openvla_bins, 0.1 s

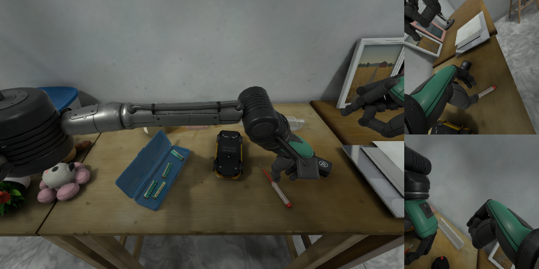R 281 -43 342, -26 10 96, -29 -96 2, 0, tips 21 44 80, 17 48 125, 6 43 75, -10 40 66, -22 39 60. L 193 97 417, 2 74 67, -95 22 -21, 22, tips 15 -29 124, 24 -65 125, 7 -65 125, -10 -40 66, -21 -39 59. Base. Head 5 25. Camera 417, -2 -74 -67

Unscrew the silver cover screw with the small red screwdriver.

128 128 128 128 128 128 0 128 128 128 128 128 128 128 128 128 128 128 128 128 128 128 128 130 129 128 128 128 58 128 128 128 128 128 128 128 128 128 128 128 128 128 128 128 128 128 128 128 128
